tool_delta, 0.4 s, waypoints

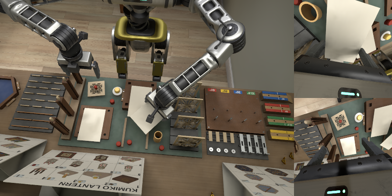R -239 677 447, 0 100 4, 100 0 -8, 110. L 60 816 354, -12 98 17, -67 -21 71, 103. Base. Camera 1746, 2 89 45, 100 -3 0

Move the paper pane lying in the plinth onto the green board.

R520624566499506502500 L459505365504500500489 B500500500
